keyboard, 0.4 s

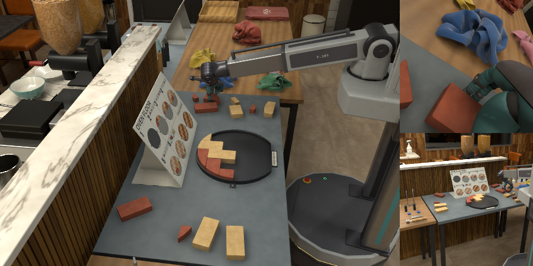R 43 926 1569, 0 100 -1, 32 1 95, 52, tips 15 14 122, 24 82 123, 6 80 123, -9 31 78, -18 32 70. Base. Camera 1745, -1 59 81, 100 2 0

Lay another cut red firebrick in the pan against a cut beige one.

> r10 x17 thumb 2 15 -4 index -1 -10 -1 middle 0 -9 -3 ring 0 -1 -4 little 1 -1 -6
